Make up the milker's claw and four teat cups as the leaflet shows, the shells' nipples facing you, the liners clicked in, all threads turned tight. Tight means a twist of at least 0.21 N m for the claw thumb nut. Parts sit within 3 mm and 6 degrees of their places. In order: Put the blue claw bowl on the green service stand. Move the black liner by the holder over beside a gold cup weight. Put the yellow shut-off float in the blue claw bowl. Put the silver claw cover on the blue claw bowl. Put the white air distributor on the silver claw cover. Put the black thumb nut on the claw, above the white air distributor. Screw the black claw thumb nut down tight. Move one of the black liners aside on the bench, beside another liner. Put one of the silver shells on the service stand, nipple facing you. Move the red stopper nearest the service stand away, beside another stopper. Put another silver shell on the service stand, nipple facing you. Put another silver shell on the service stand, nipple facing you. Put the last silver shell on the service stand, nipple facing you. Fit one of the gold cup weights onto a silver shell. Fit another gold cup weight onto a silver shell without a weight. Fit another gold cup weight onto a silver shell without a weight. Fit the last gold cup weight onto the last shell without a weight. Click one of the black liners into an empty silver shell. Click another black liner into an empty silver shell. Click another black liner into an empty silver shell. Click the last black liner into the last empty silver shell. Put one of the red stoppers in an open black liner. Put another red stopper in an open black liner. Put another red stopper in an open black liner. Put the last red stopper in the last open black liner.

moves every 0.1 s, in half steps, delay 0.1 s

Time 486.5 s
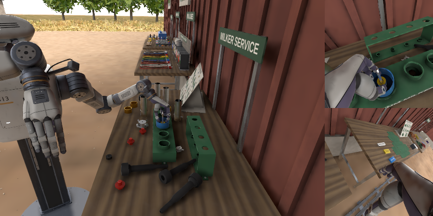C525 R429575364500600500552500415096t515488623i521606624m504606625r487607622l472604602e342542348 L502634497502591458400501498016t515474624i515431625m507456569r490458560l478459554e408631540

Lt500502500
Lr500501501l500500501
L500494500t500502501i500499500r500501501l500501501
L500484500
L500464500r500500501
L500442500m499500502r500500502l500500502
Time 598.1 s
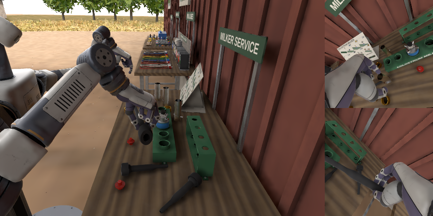C525 R485573378501600500597499523011t514533623i524560624m505560624r490543556l478542551e426562306 L448574527500600500403500478024t515480624i515426626m506457574r490459566l479461560e382585558

hold
hold
R505508509
R514518518499502497500
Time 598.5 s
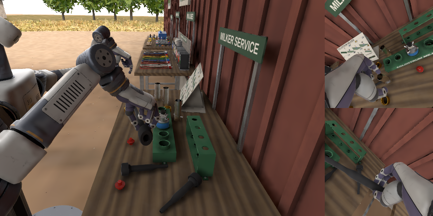C525 R485573378501600501597499523011t514533623i524560624m505560624r490543556l478542551e426562306 L448573526500600500403500478024t515480624i515426626m506457574r490459566l479461560e382585558

R526534534496504494500
R537548553495506491500
R547562566493506490500t507533484i497484493
R550568572494506489500
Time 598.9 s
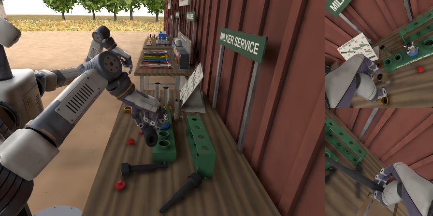C525 R490579384504600499598496521011t514533623i524560624m505560624r490543556l478542551e431563309 L448573526500600500403500478024t515480624i515426626m506457574r490459566l479461560e382585558

R552570573492508488500
R552570573492508488500
R551570575492508488500
R553572575495508487500
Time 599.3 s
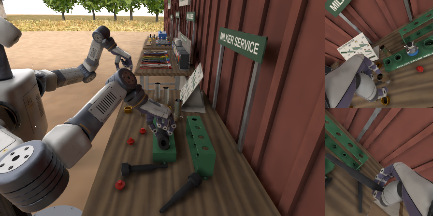C525 R501593399511599493598490516011t516533623i524560624m505560624r490543556l478542551e442565321 L448573526500600500403500478024t515480624i515426626m506457574r490459566l479461560e382585558

R554572574495506487500
R552570573492506488500
R552570573492508488500
R552568573492508488500t504533484i497483493m500485493
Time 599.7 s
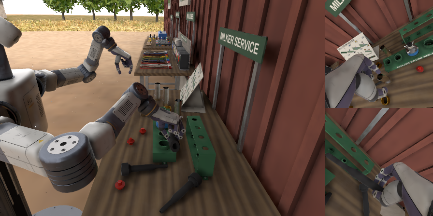C525 R512608414519597488598482512011t516533623i524560624m505560624r490543556l478542551e452570337 L448573526500600500403500478024t515480624i515426626m506457574r490459566l479461560e382585558

R551570570494508489500
R546568563494506489500
R532570541497504492500t505533484m499484491
R516572518
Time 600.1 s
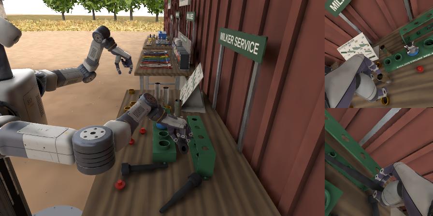C525 R522622428526595482597476508011t516533623i525560624m507560624r490543556l478542551e458576355 L448573526500600500403500478024t515480624i515426626m506457574r490459566l479461560e382585558

R505574503
R501568498501500498500
R498560499
R500548500
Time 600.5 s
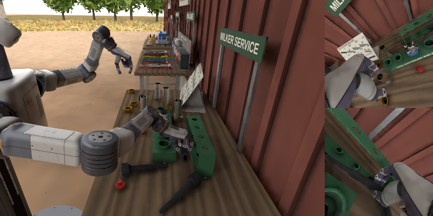C525 R524637430527594482596474508011t516533623i525560624m507560624r490543556l478542551e458584359 L448573526500600500403500478024t515480624i515426626m506457574r490459566l479461560e382585558

R500536500
R500526500
R500514500
hold
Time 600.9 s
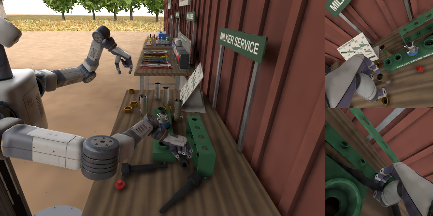C525 R524645430527594482596474508011t516533623i525560624m507560624r490543556l478542551e458588360 L448573526500600500403500478024t515480624i515426626m506457574r490459566l479461560e382585558

hold
hold
R503498499499490497500
R507496499497480496500
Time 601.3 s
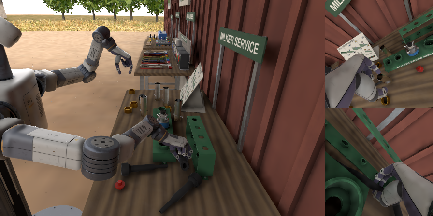C525 R524646430528594482596473508011t516533623i525560624m507560624r490543556l478542551e458588360 L448573526500600500403500478024t515480624i515426626m506457574r490459566l479461560e382585558

R510496498498470495500
R511496501498462495500
R511496505498460495500
R510496511500460496500
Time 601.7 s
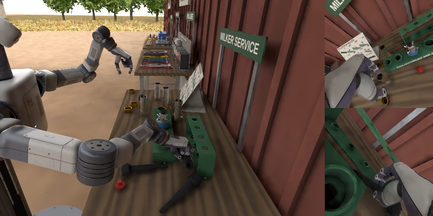C525 R526645430534593487591471530011t516533623i525560624m507560624r490543556l478542551e457587355 L448573526500600500403500478024t515480624i515426626m506457574r490459566l479461560e382585558

R508498521502460496500
R506500525501460498500
R504500530500460500500
R504500535502462501500
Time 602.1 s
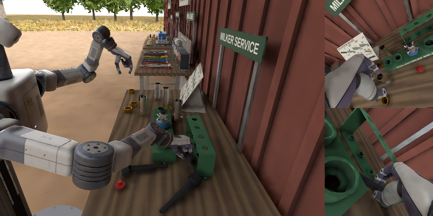C525 R528645435539592497578469554011t516533623i525560624m507560624r490543556l478542551e456585350 L448573526500600500403500478024t515480624i515426626m506457574r490459566l479461560e382585558

R502500538502466501500t506534484m498484492
R499500539502468501500
R497500539502472501500
R497502539502474501500m500486493
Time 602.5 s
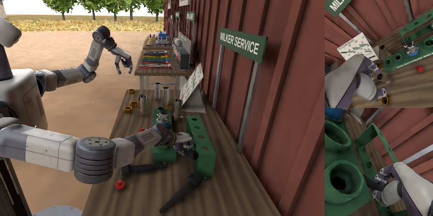C525 R528645443537592507563469571011t516533623i525560625m505559624r490543556l478542551e457583352 L448573526500600500403500478024t515480624i515426626m506457574r490459566l479461560e382585558

R497500539502478501500
R497502539504480500500
R497500539506482496500
R497502539509484495500i495482492m498485492
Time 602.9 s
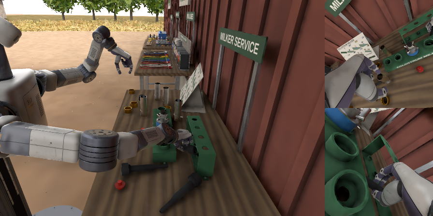C525 R528645451536592515552467579011t517533623i525560625m507560624r490543556l478542551e458580358 L448573526500600500403500478024t515480624i515426626m506457574r490459566l479461560e382585558

R500502538509490495500
R503502537510494493500
R502498538510498493500t504534484i497481492m501488495
R501500540509500495500
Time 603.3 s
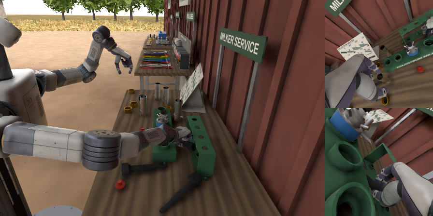C525 R528645459538589523545460580011t517533623i523561625m503558623r490543556l478542551e459583362 L448573526500600500403500478024t515480624i515426626m506457574r490459566l479461560e382585558

R498498541504502497500
R498500541
R496498542495500502500
R494500541491500505500t503533484i497480491m500487493
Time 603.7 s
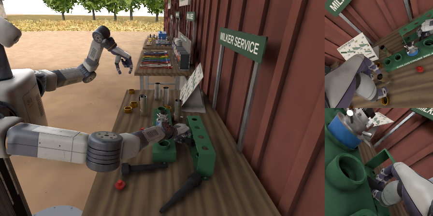C525 R528645468540589524545458579011t517533623i523561625m505559624r490543556l478542551e458588368 L448573526500600500403500478024t515480624i515426626m506457574r490459566l479461560e382585558

R494498541490498507500
R492500540489498508500
R495496540487498509500
R493496539487500509500
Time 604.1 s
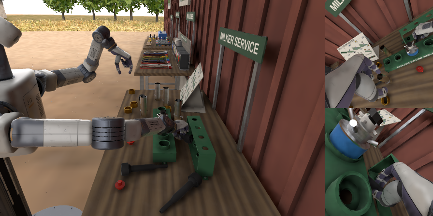C525 R526646476535592518546466582011t516533623i521561625m504559624r490543556l478542551e459580380 L448573526500600500403500478024t515480624i515426626m506457574r490459566l479461560e382585558

R497494530489508506500t502533484i500479490m501488494e492484549
R498498519492516503500
R500498513496522500500i498480491
R500496513496524498500i495485494m500485493
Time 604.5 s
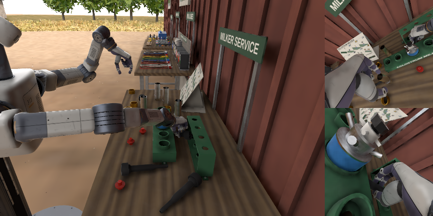C525 R525645481532594509552474581011t514533623i527558624m505561624r490543556l478542551e457575391 L448573526500600500403500478024t515480624i515426626m506457574r490459566l479461560e382585558

R500494513497524496500e495514520 Le500498500
R500494515497524496500t506533484i496484493m500484492e494518522
R500498513498524499500
R503498512500524500500e491516529
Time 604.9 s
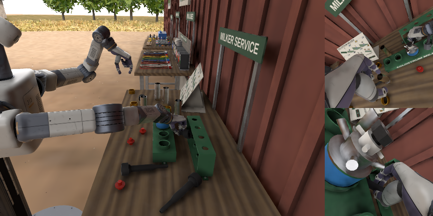C525 R525644484535594502565474572011t514534623i524560624m506561625r490543556l478542551e456577396 L448573526500600500403500478024t515480624i515426626m506457574r490459566l479461560e382585558

R507502514504522500500e491528524
R510506516508522497500i497482492e488538521
R513508515511518494500e490540517
R515508511515516492500e492538512
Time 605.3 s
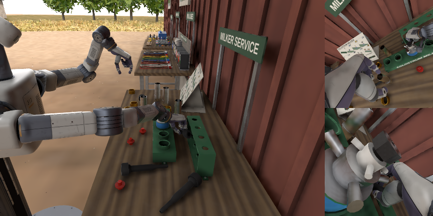C525 R527645486535593500575472560011t514534623i524560624m506561625r490543556l478542551e454582401 L448573526500600500403500478024t515480624i515426626m506457574r490459566l479461560e382585558

R514508509514514489500e491540505
R511508505513514486500e492542503
R510508502513514486500e492536503
R510504502510512487500e490528507
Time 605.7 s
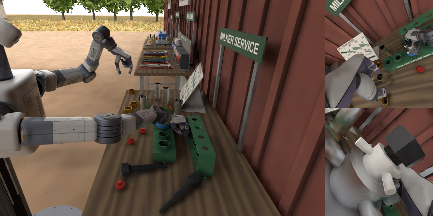C525 R530646488543590505578460548011t514533623i525559624m506561625r490543556l478542551e452590403 L448573526500600500403500478024t515480624i515426626m506457574r490459566l479461560e382585558

R505502503506506492500t507533484i496483493m499483492
hold
R500500500
hold
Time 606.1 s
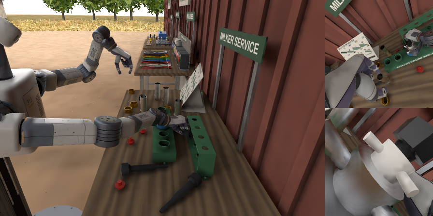C525 R531647489547588506578455544011t515533623i525560624m506561625r490543556l478542551e451594404 L448573526500600500403500478024t515480624i515426626m506457574r490459566l479461560e381585558

R500500500
hold
R497498496500502500500
R494494489499504497500
R491488481496504494500
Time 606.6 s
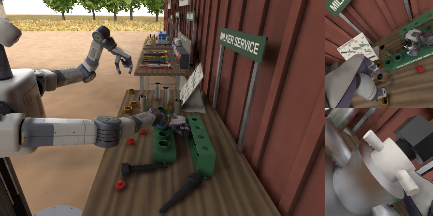C525 R531647488547588506578455543011t515533623i525560624m506560625r490543556l478542551e451594403 L448573526500600500403500478024t515480624i515426626m506457574r490459566l479461560e381585558

R489486475494506493500
R486484474496506494500e515476476
R488484474495508496500e513464482
R488484473494508495500e511458485
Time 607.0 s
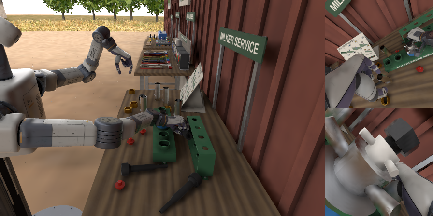C525 R529644484551586502578453542011t515533623i525560624m506560624r490543556l478542551e453592398 L448573526500600500403500478024t515480624i515426626m506457574r490459566l479461560e381585558

R488484470494508495500e509464480
R489480462495510496500e511472476
R490480456496514498500
R493484448496518503500
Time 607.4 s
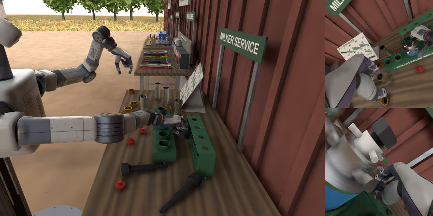C525 R527641477554584496578451539011t515533623i525560624m506560624r490543556l478542551e456584394 L448573526500600500403500478024t515480624i515426626m506457574r490459566l479461560e382585558

R498486448501520507500t506533484i495482492
R502482444502520510500
R502478439504518511500
R502460439504516511500
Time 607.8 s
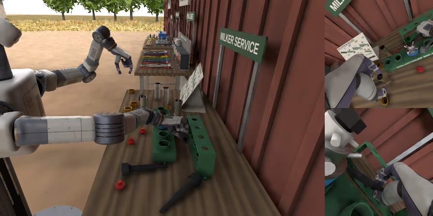C525 R526638466550586489584454528011t516533623i523560625m506559624r490543556l478542551e458581388 L448573526500600500403500478024t515480624i515426626m506457574r490459566l479461560e382585558

R499442445503512508500i498480491m499486493
R497426454
R497418463499504502500
R498414471t504534483i495482492m501487493
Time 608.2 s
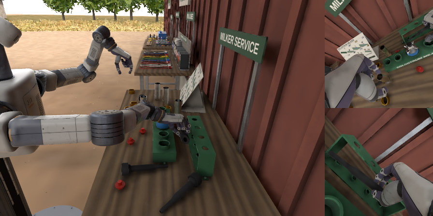C525 R526627455545589487589458520011t517533623i526560624m504559624r490543556l478542551e459574378 L448573526500600500403500478024t515480624i515426626m506457574r490459566l479461560e382585558

R500412476
R490434469503510504500
R471478453507528508500
R455518440512544512500
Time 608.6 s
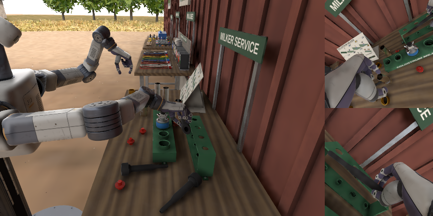C525 R525611449543589486590459517011t517533623i524560625m506559624r490543556l478542551e459564371 L448573526500600500403500478024t515480624i515426626m506457574r490459566l479461560e382585558

R450540433513554515500
R449548430513558515500
R447550429512558517500t502534484i496481492
R446548431512558517500e500516485
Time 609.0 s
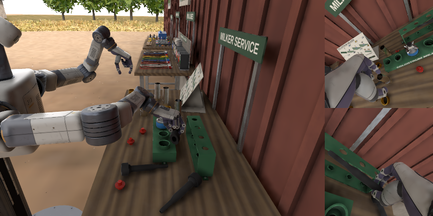C525 R515617435529594482593467482011t517533623i524560625m506559624r490543556l478542551e459567368 L448573526500600500403500478024t515480624i515426626m506457574r490459566l479461560e382585558

R447548429512558517500e499500484
R445550428513558515500e497482483
R446550426515558516500e495472478
R446548426514558518500e494470475
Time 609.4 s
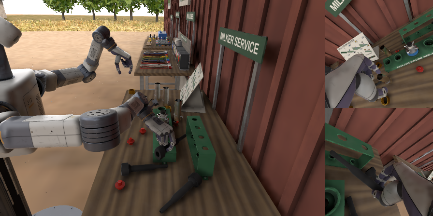C525 R503627421512598483581480445011t517533623i522561625m506559624r490543556l478542551e459567364 L448573526500600500403500478024t515480624i515426626m506457574r490459566l479461560e382585558

R446548426514558518500e493474472
R450552433512554517500e494488471
R459556441509546513500t501533484i499480491e496510467
R471556458507532510500e498524475
